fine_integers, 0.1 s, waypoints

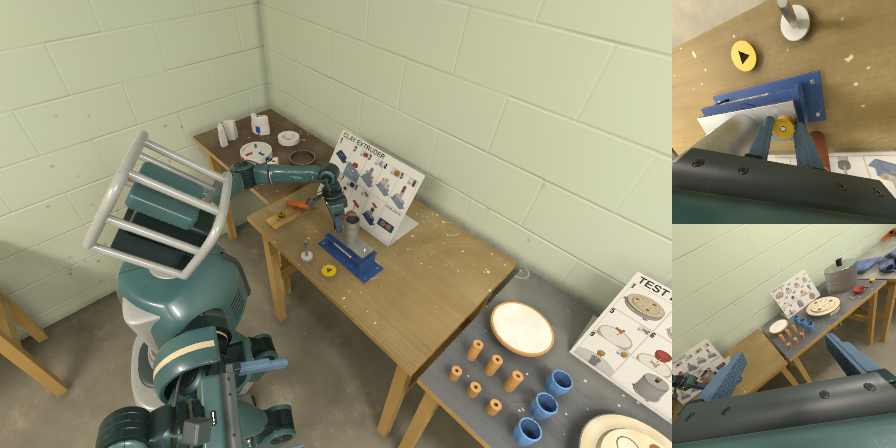R 177 -378 451, 96 -2 -29, -8 -98 -20, 110. L 516 280 105, 9 -22 -97, 12 97 -21, 29. Base. Camera 165 -586 1022, 27 67 -70, 94 -35 2
17744,-37784,45128,-24218,2799,-17976,11000,51605,28031,10507,1633,30189,-3257,2858,0,0,0

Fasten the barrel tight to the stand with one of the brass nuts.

17753,-37763,45162,-24220,2796,-17980,11000,51649,28219,10454,1719,30144,-3271,4039,-11,-7,-2
